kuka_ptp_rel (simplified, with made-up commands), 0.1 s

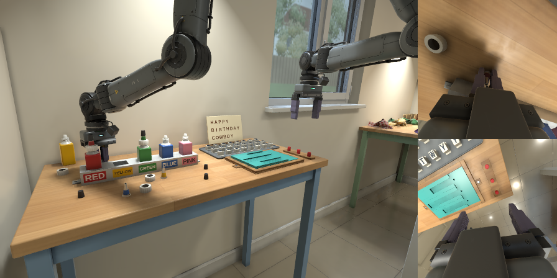R joints -38 -1 2 131 -2 -93 0, 219 -250 180, 0 0 -100, 0 -100 0, 94. L joints 0 -1 46 76 2 -75 -19, 296 515 17, 0 0 -100, 48 -88 0, 16. Torso joints 692. Base. Camera -459 378 269, 93 -31 -22, -31 -95 2

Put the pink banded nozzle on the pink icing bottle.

L: PTP_REL {A1 -0.75, A2 -0.76, A3 -0.41, A4 3.81, A5 0.43, A6 -2.78, A7 0.45}
L: GRIP(11.9)
